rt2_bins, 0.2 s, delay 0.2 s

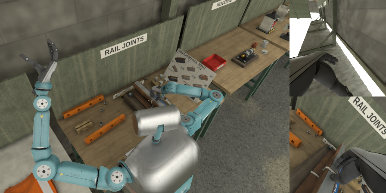R 450 -360 190, 6 1 -100, 100 -1 6, 24, tips 15 27 124, 21 66 125, 4 66 125. L 578 276 788, 63 15 76, -1 98 -19, 96, tips 15 12 123, 24 -105 124, 6 -106 125. Base. Camera -235 436 1329, 48 -48 -74, -64 -76 8

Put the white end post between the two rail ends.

0 128 128 128 128 128 128 193 128 128 128 128 128 128 128 128 128 155 116 90 41 182 80 0 128 128 128 128 128 128 128 128 128 128 128 128
